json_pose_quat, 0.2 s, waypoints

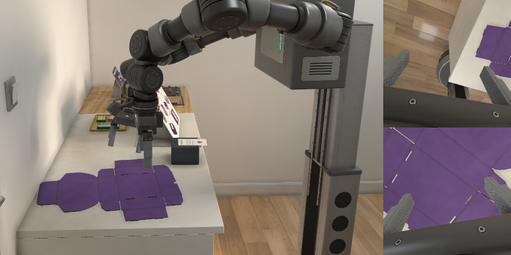R 602 -147 139, 24 27 -93, 77 -64 1, 110. L 567 281 271, 0 0 -100, 0 -100 0, 110. Base. Camera 680 1500 745, -18 -93 -31, -98 18 1
{"right": {"position": [0.602, -0.147, 0.139], "rotation": [0.073, -0.890, -0.417, -0.168], "gripper": 0.110}, "left": {"position": [0.567, 0.281, 0.271], "rotation": [0.000, 1.000, 0.000, 0.000], "gripper": 0.110}, "base": [0.000, 0.000, 0.000]}

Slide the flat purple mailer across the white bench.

{"right": {"position": [0.606, -0.166, 0.126], "rotation": [0.089, -0.943, -0.281, -0.155]}}
